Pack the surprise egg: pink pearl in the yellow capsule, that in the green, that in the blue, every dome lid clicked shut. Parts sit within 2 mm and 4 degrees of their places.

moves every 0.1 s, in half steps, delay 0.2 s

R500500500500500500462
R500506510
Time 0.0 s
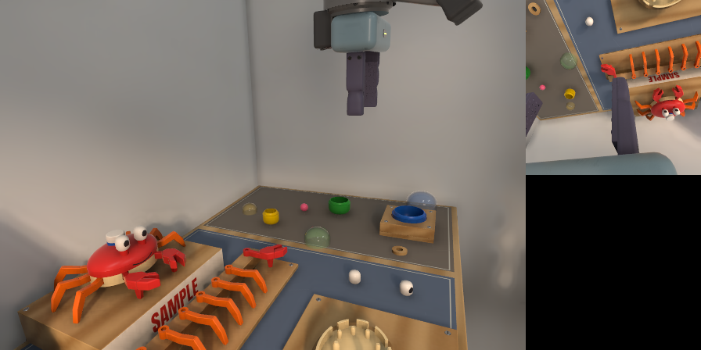C517 R529515346500600500455500411072e602446314

R499516524
R496528542
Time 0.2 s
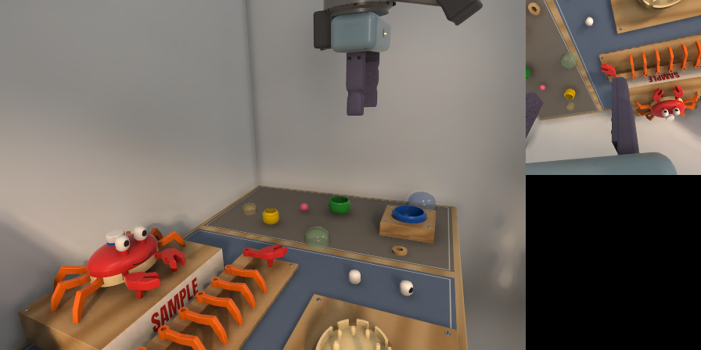C517 R529515346500600500455500411062e601446314

R496538556
R495548570
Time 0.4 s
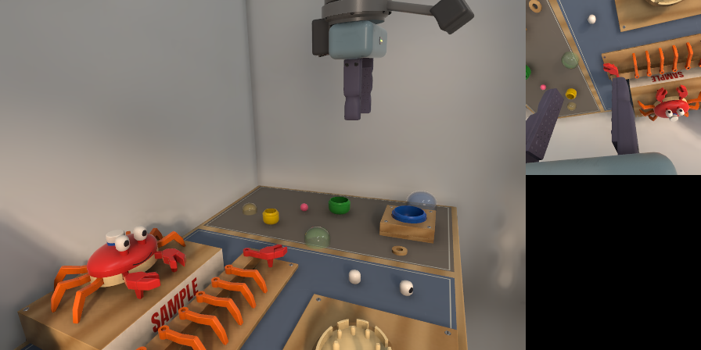C517 R529518351500600500455500411035e599446316

R495554578
R493556584
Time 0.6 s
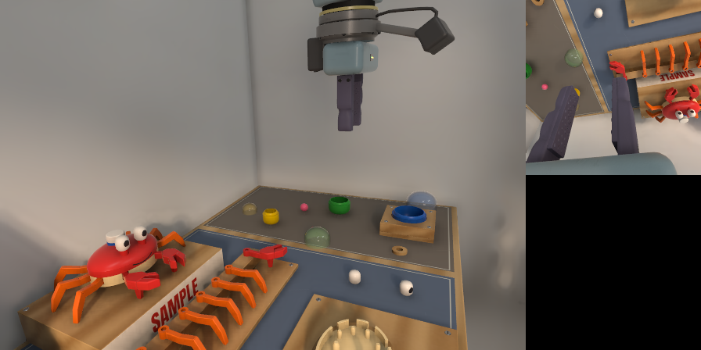C517 R528523358500600500455500411034e595447319

R492558586
R494556586
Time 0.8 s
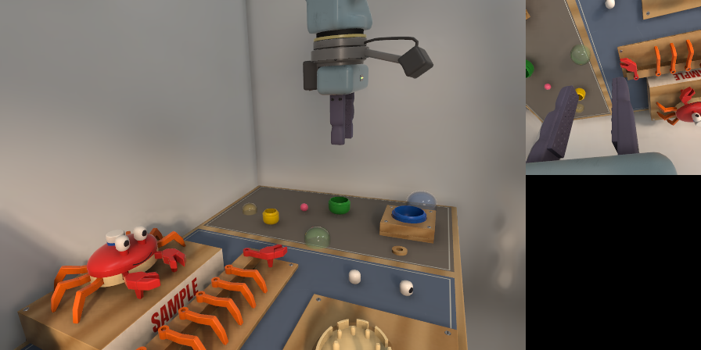C517 R527529367500600500455500411034e589449324

R495556584
R493556584
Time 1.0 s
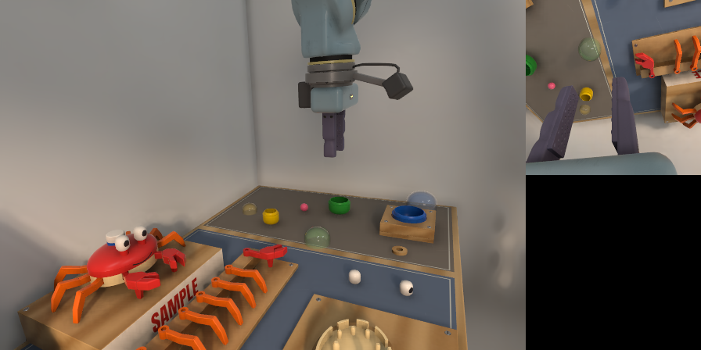C517 R527536377500600500455500411034e583452329

R493558584
R494558586
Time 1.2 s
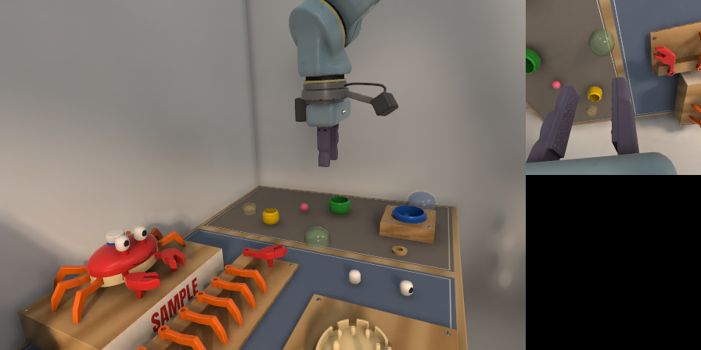C517 R526542386500600500455500411034e578455336

R495558582
R493558582
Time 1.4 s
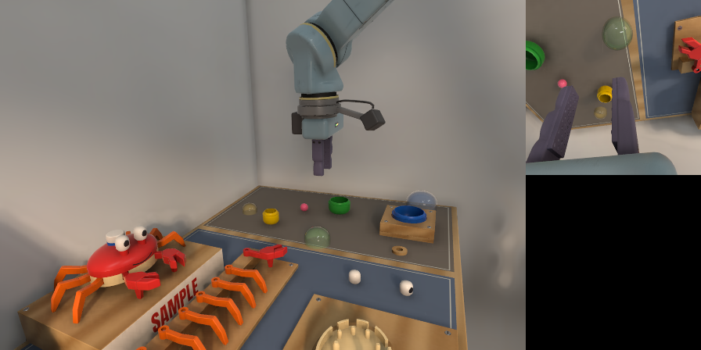C517 R525548396500600500455500411034e573460343

R493560584
R493552576
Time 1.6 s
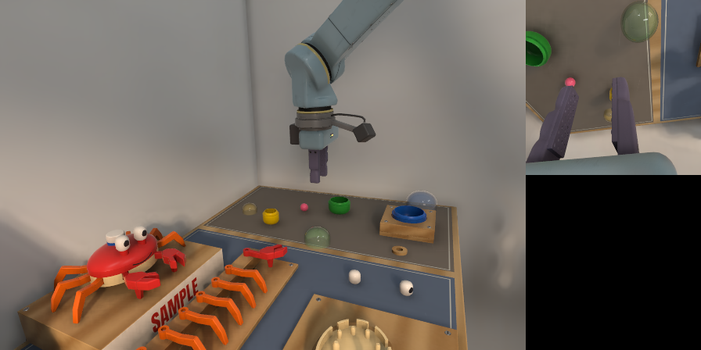C517 R524553402500600500455500411034e571462346

R495544564
R496534548
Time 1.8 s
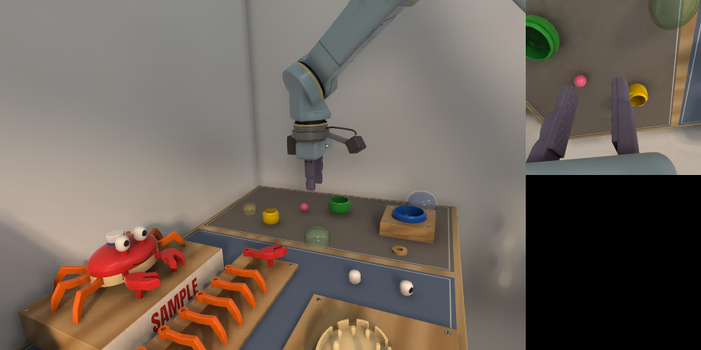C517 R523561414500600500455500411034e566471357

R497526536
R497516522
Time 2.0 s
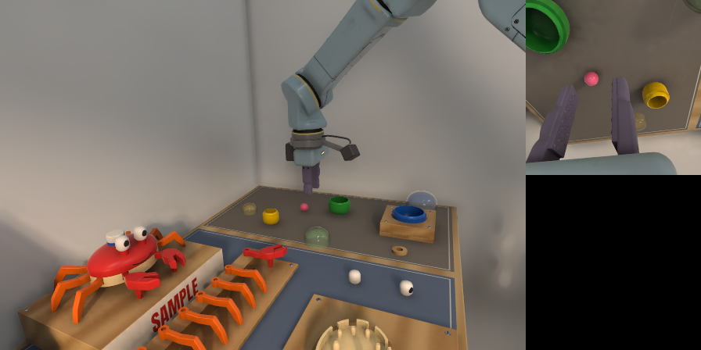C517 R523565419500600500455500411034e565475362

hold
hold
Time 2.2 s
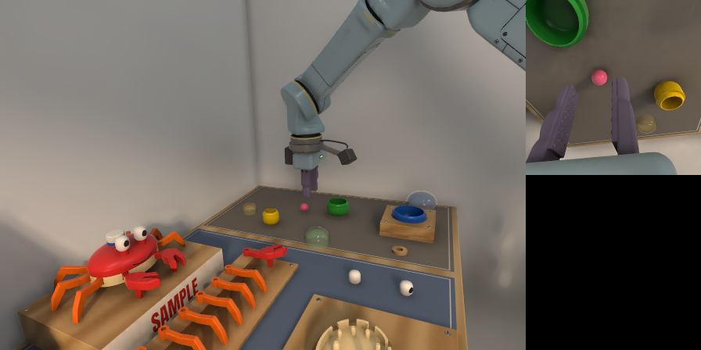C517 R523567422500600500455500411034e564477364

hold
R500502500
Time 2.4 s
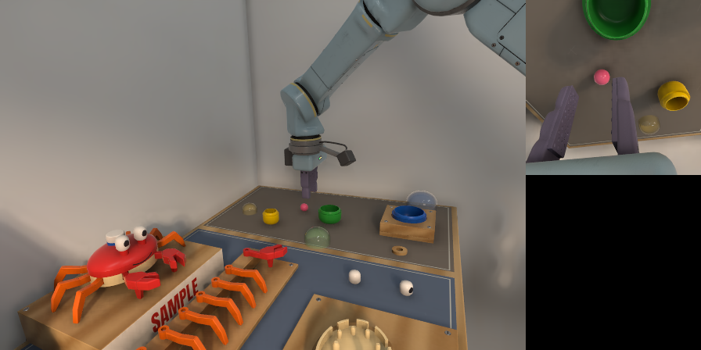C517 R523567422500600500455500411034e564477364

R498508502
R496516506
R492524510
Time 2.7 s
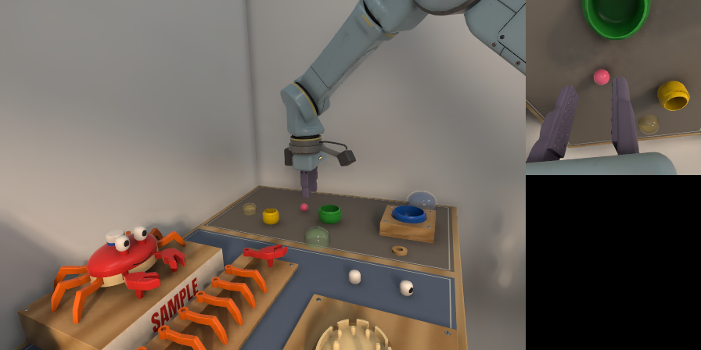C517 R523567422500600500455500411034e564478364

R492528510
R494526508
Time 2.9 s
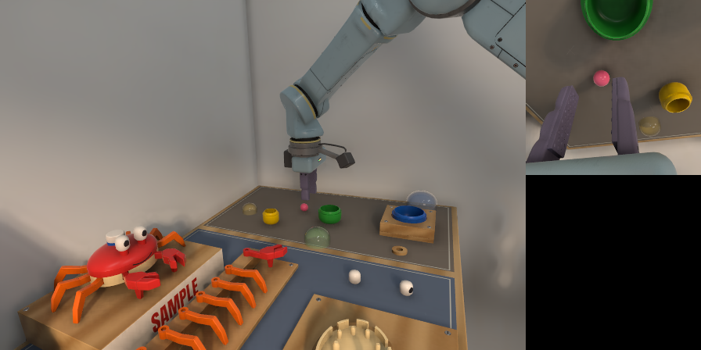C517 R522569423500600500455500411034e562480366

R498522506
R498516506
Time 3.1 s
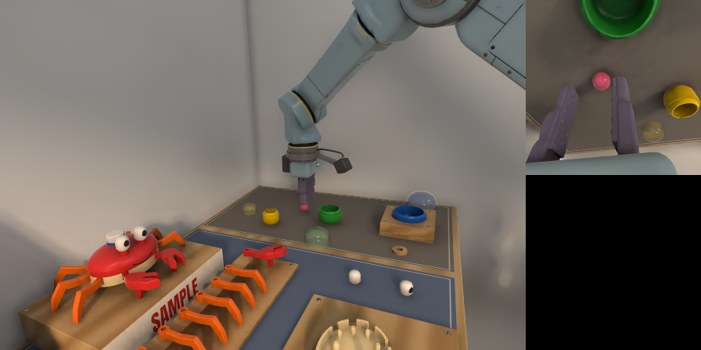C517 R521573424500600500455500411034e561482367

R498510504
hold
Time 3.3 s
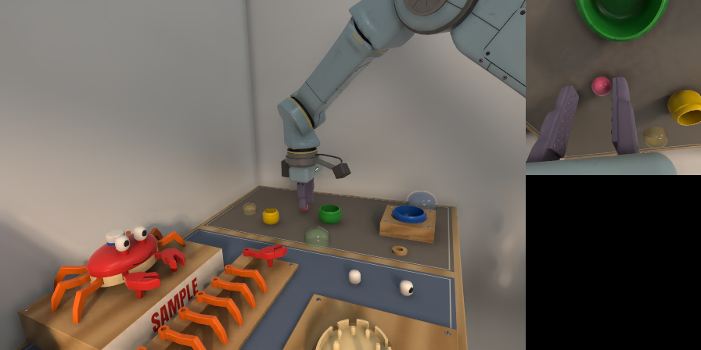C517 R521574424500600500455500411034e561482368

hold
R500500500500500500481
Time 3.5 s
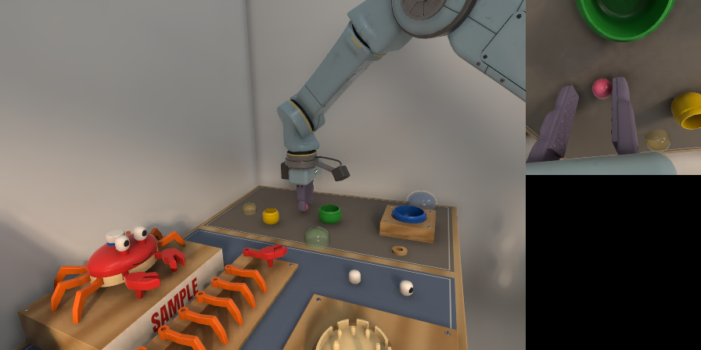C517 R520576425500600500455500411034e561483368

hold
hold
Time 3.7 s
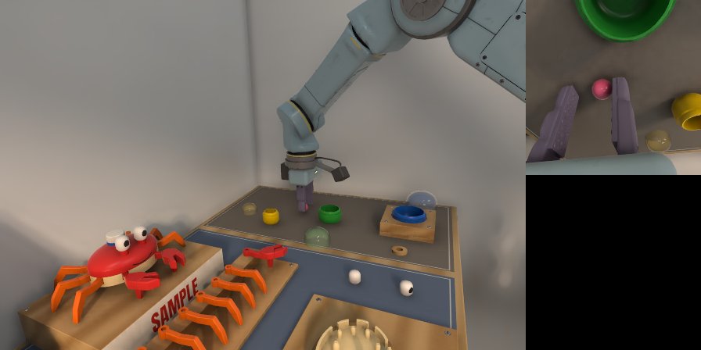C517 R520576425500600500455500411034e561483368

hold
hold
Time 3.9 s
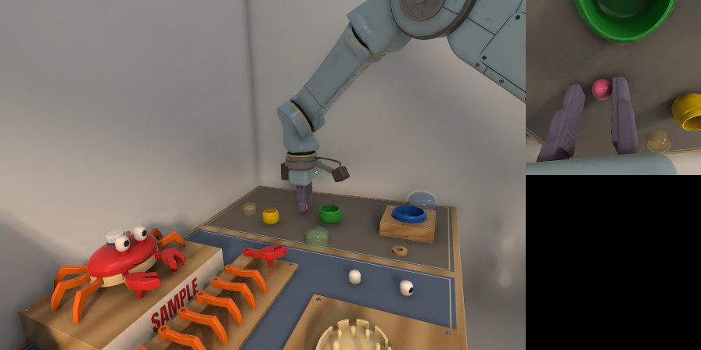C517 R520576425500600500455500411017e561483368

hold
R500498500
R500484500
R498468498
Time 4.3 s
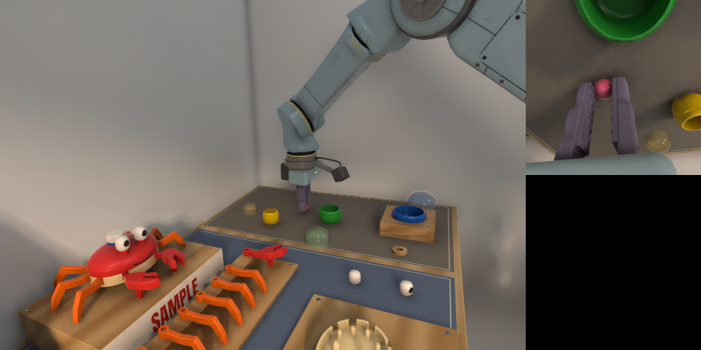C517 R520576425500600500455500411017e561483368

R486454491
R473452483
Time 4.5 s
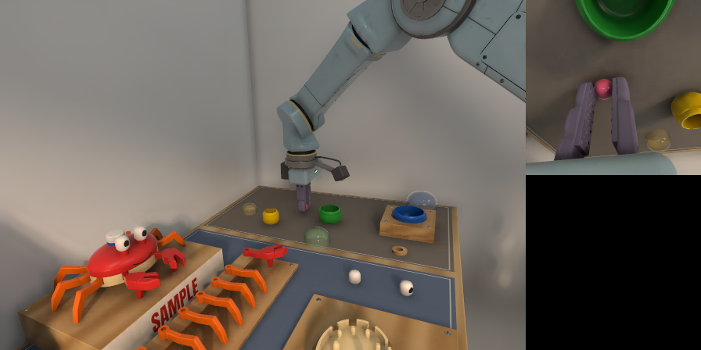C517 R520573425500600500455500411017e561482367

R455458470
R442472462
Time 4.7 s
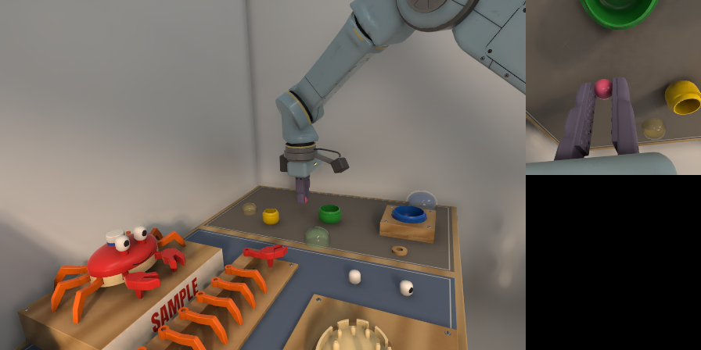C517 R519570424500600500455500411017e561481366

R440488461
R449502468
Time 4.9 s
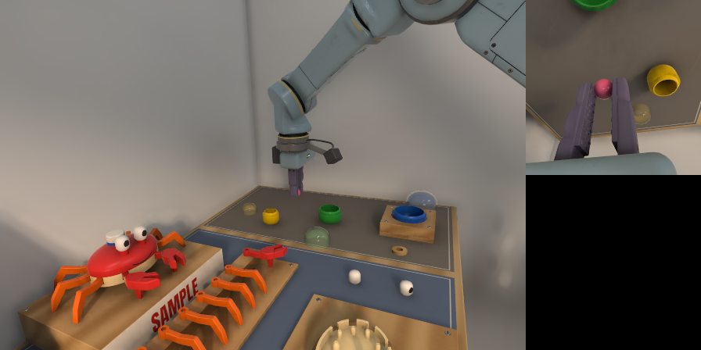C517 R513564420500600500455500411017e559479362

R463510476
R475512483
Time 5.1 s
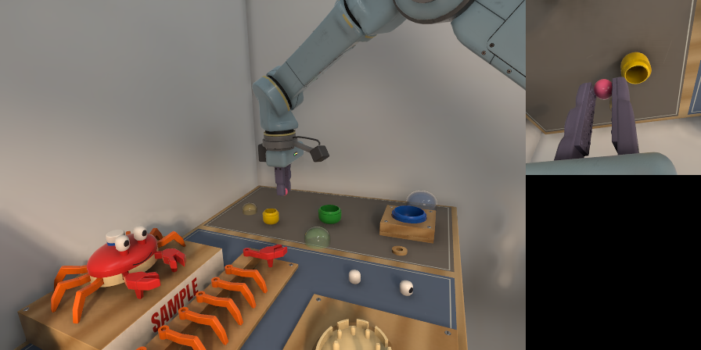C517 R508563417500600500455500411017e557480361

R488508492
hold
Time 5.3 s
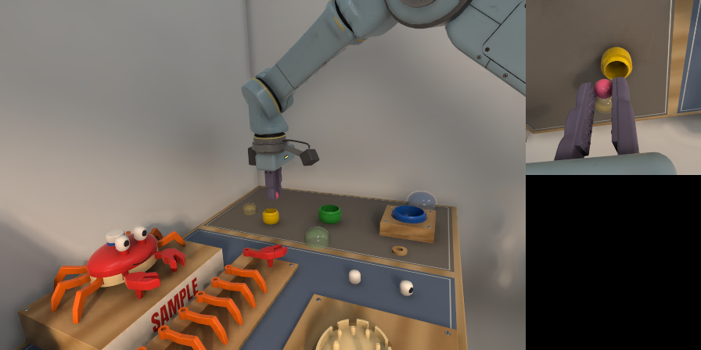C517 R503564413500600500455500411017e554481359

R500500500
hold
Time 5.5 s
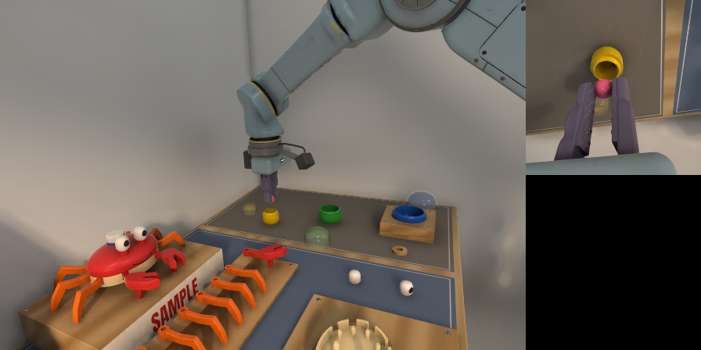C517 R502565413500600500455500411017e554482359

hold
R500508500
R500514500
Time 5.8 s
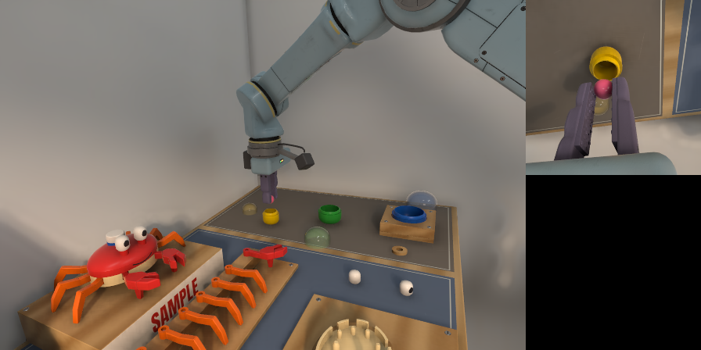C517 R502565413500600500455500411017e554482359

R500518500
R500518500
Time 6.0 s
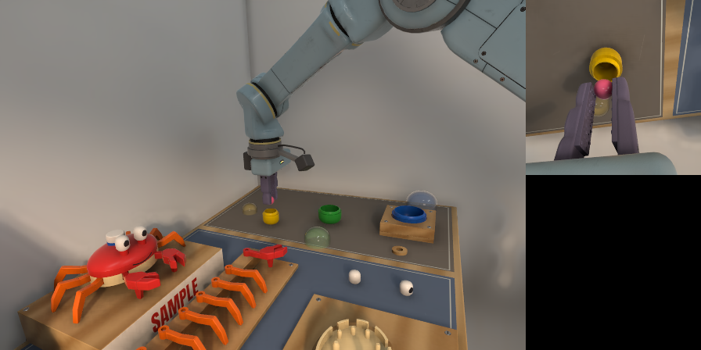C517 R502567413500600500455500411017e553482360

R500516500
R500512500
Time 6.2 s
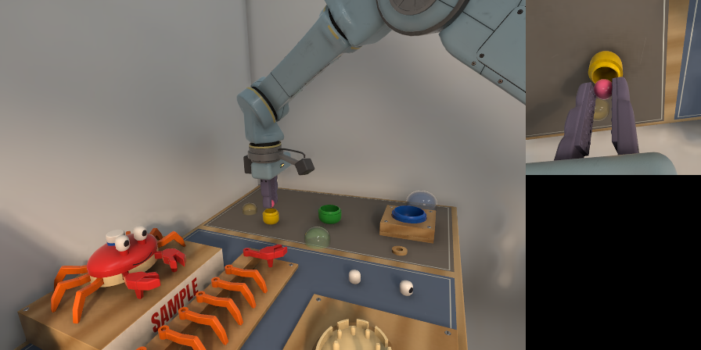C517 R502569413500600500455500411017e553483360

hold
R500504500500500498508
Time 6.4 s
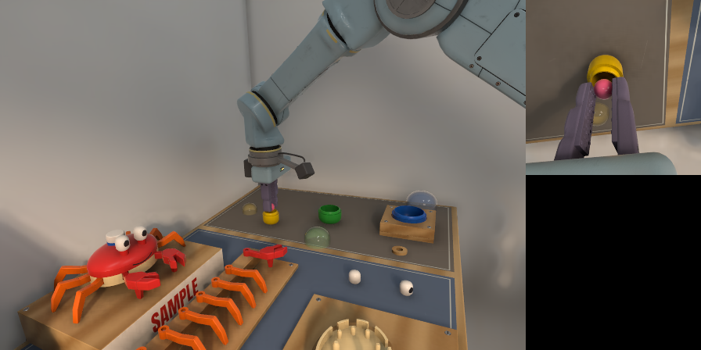C517 R502570413500600500455500411017e553483360

hold
R500500500500500500500
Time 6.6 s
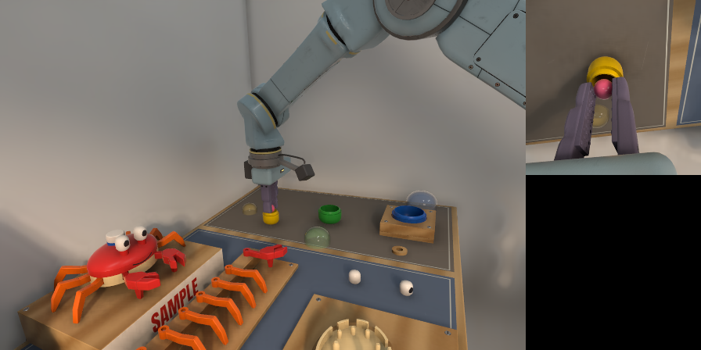C517 R502570413500600500455500411018e552484360

R500498500
R500498500500500500525
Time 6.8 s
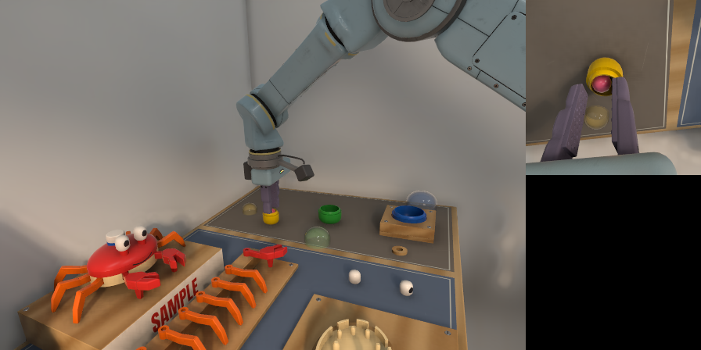C517 R502570413500600500455500411025e552484360

R496488498
R490478502
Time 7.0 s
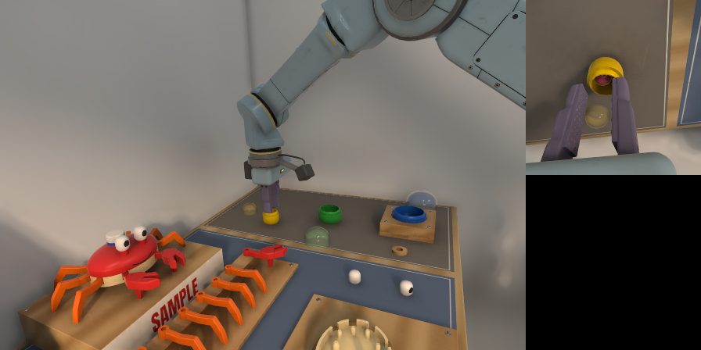C517 R502570413500600500455500411031e552484360

R477478517
R465486533
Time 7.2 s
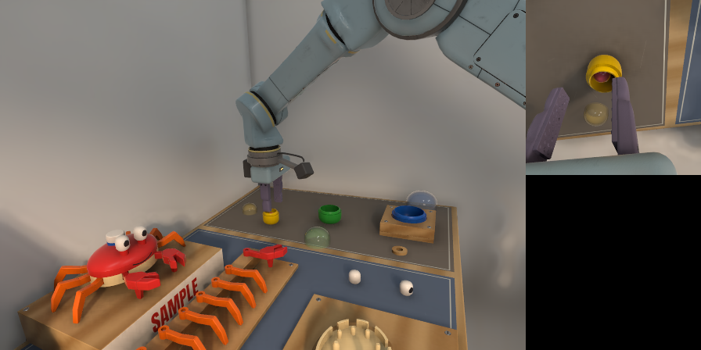C517 R501568413500600500455500411050e552483360

R460498538
R463506534
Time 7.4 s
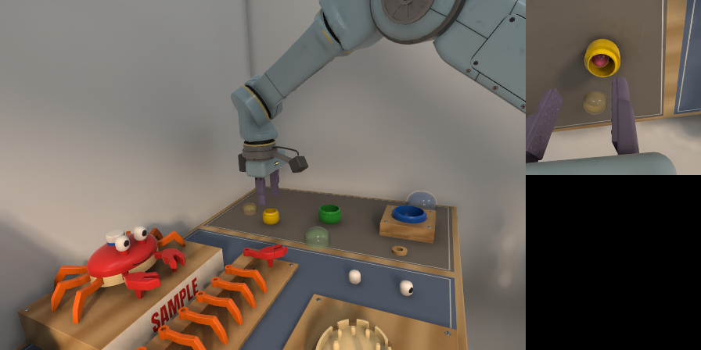C517 R497566416500600500455500411050e550487362

R471512527
R481512517
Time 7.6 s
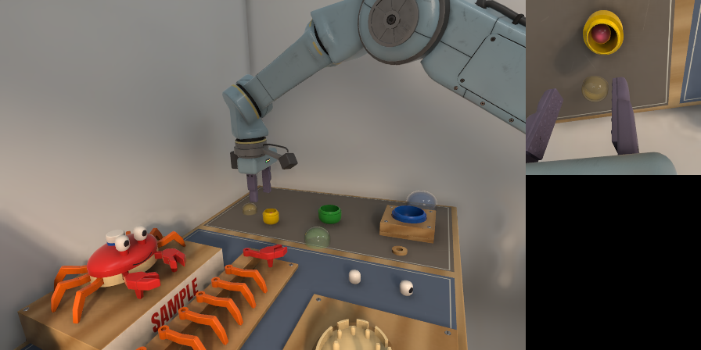C517 R493566420501600500455500411050e548493365

R492506510
hold
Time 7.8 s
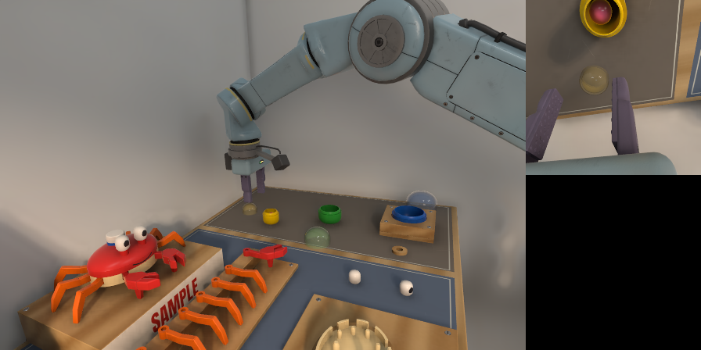C517 R491568422501600500455500411050e546497366

hold
hold
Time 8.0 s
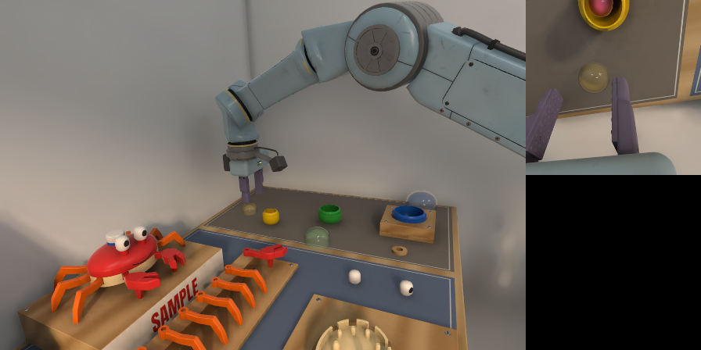C517 R491568422500600500455500411050e546497367

R496512506
R492524510
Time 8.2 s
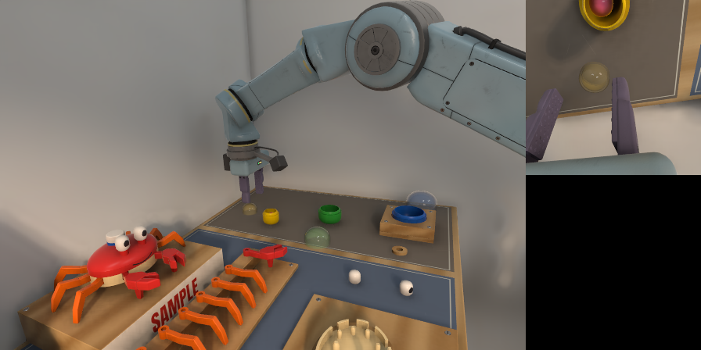C517 R491568422500600500455500411050e546497367

R492530510
R496528508
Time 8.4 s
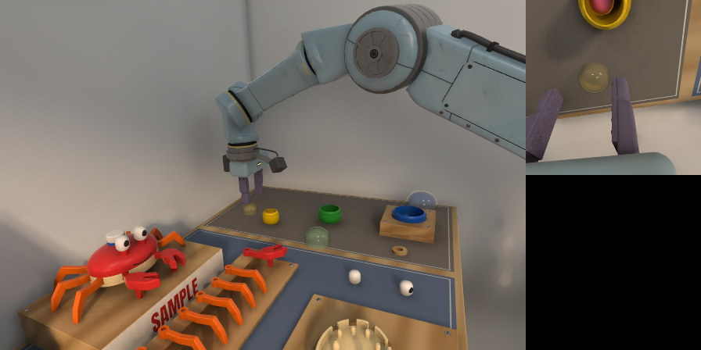C517 R490571424500600500455500411050e545500368

R498522506
R498518504
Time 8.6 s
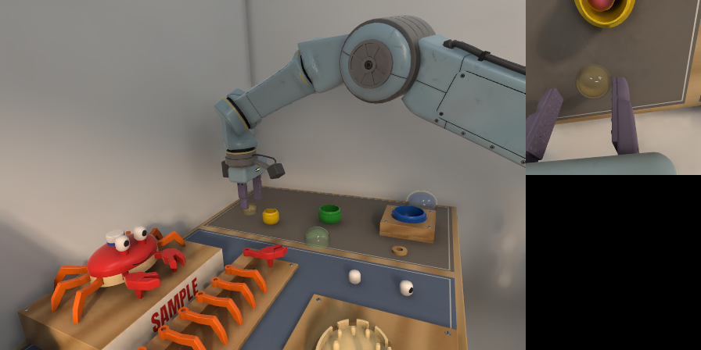C517 R489573424500600500455500411050e544502369

hold
R500502502
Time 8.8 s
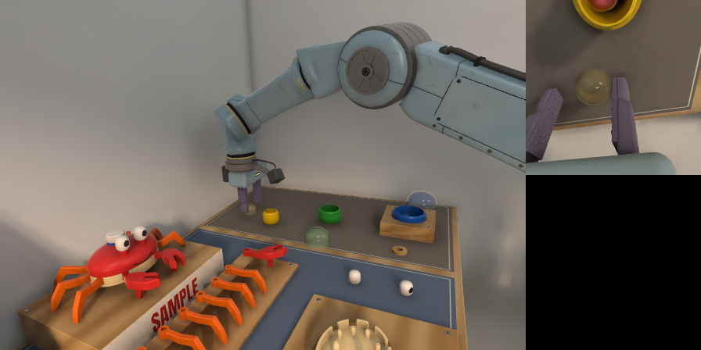C517 R489576425500600500455500411050e544504369

R500500500500500500476
hold
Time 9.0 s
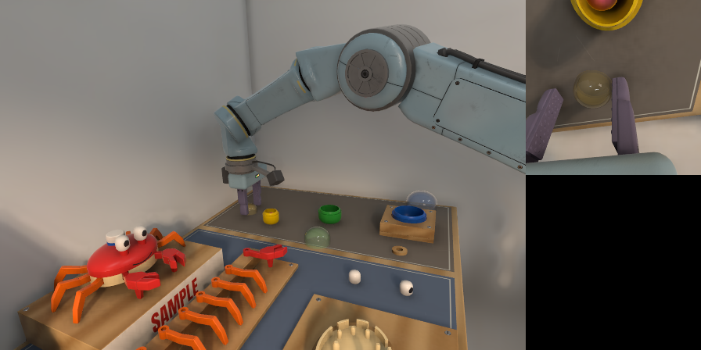C517 R489576425500600500455500411050e544504369

R500500500
hold
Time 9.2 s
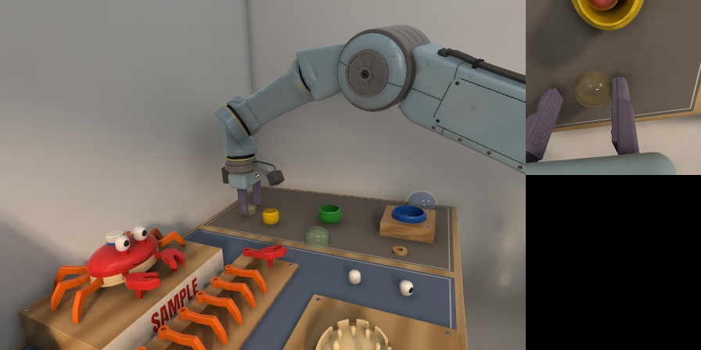C517 R489576425500600500455500411044e544504369

hold
hold
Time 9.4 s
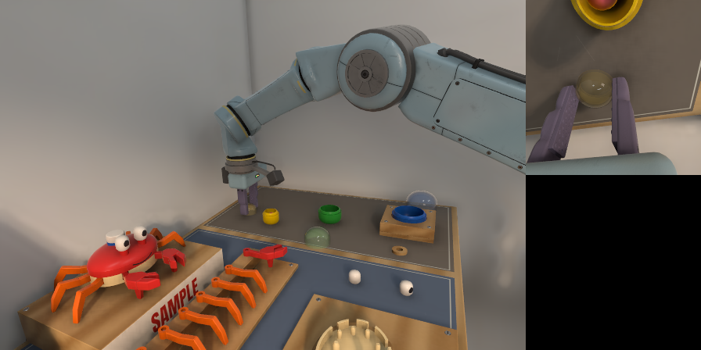C517 R489576425500600500455500411033e544504370

R500498500
R500486500500500500490
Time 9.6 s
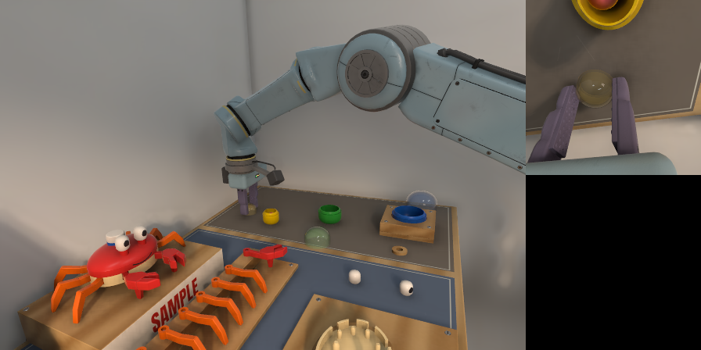C517 R489576425500600500455500411033e544504370

R502472498
R508460490
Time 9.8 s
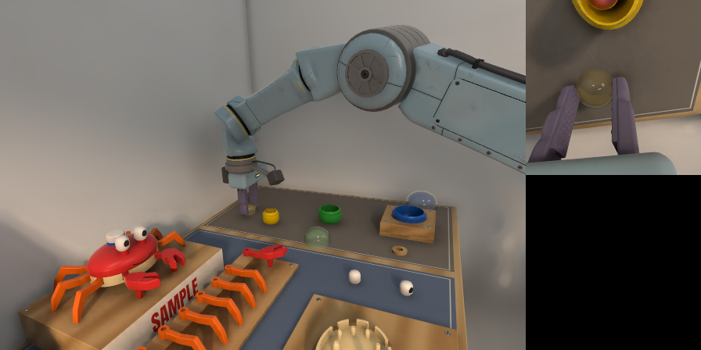C517 R489575425500600500455500411033e544504369

R517452481
R529458465
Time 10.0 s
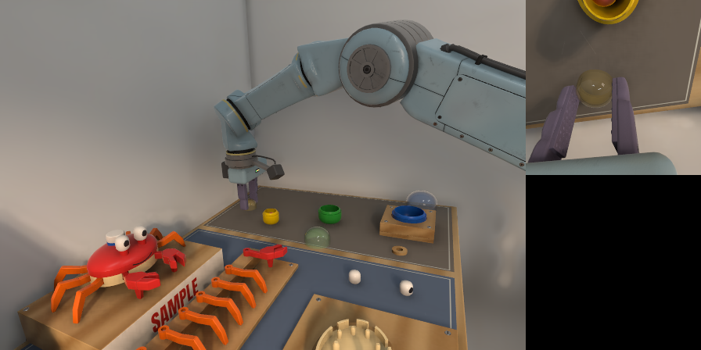C517 R490570424500600500455500411033e545500368

R542470454
R542486452
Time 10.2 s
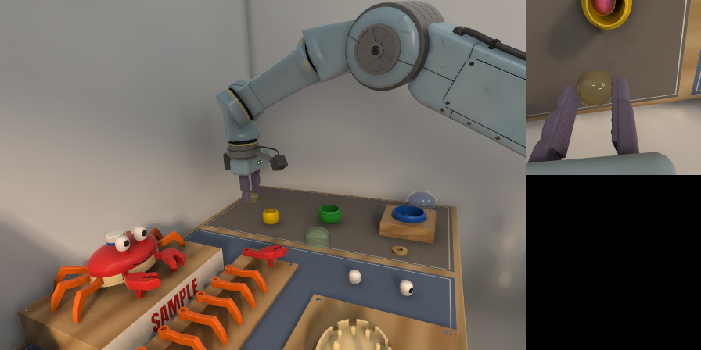C517 R492567422500600500455500411033e546497367

R536500457
R525508469
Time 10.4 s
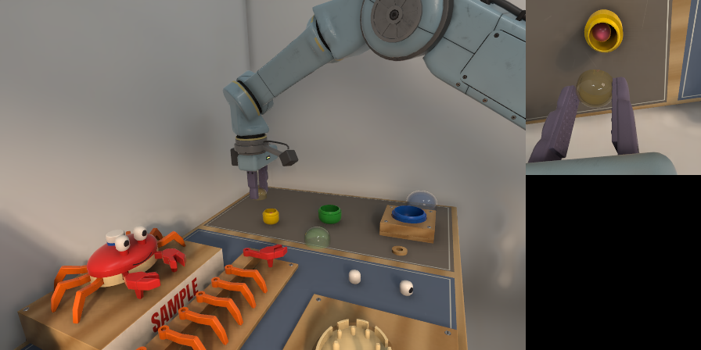C517 R497564415500600500455500411033e551486361

R517510481
R508508490
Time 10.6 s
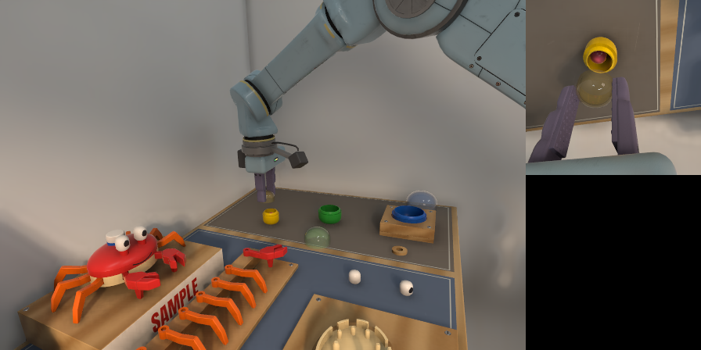C517 R501565412500600500455500411033e553482359

hold
hold
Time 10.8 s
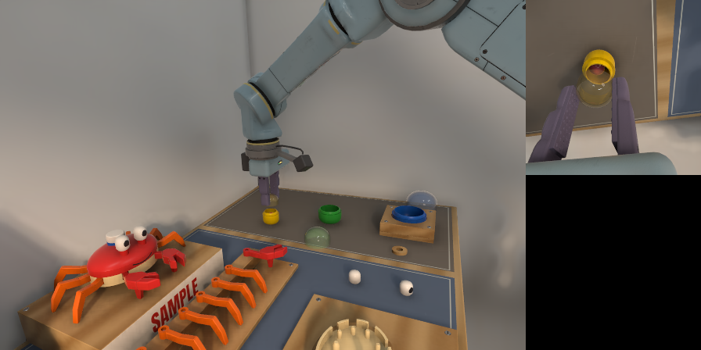C517 R502566410500600500455500411033e553481358

hold
R498510502
R498518504
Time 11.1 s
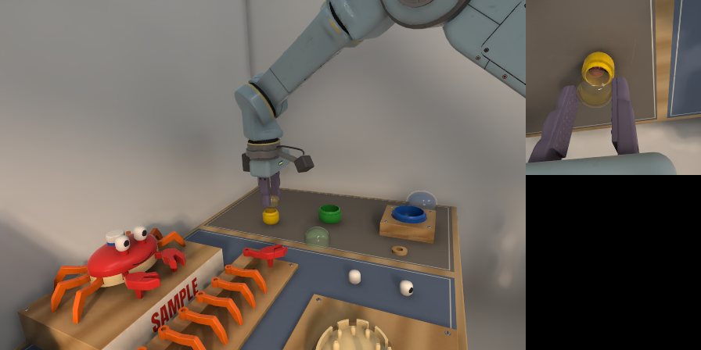C517 R502566410500600500455500411033e553481358

R498518504
R498512502
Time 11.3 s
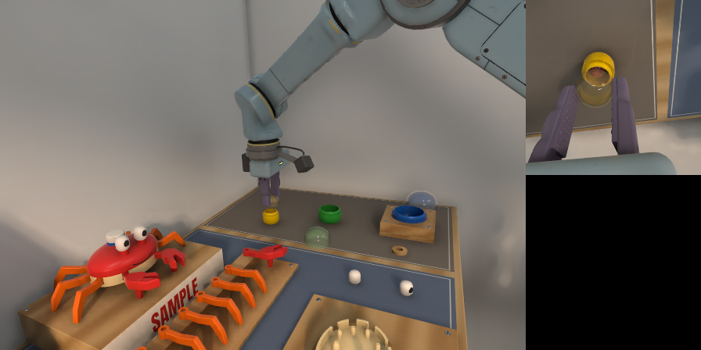C517 R501567411501600500455500411033e553482359

R498512500
R500512500
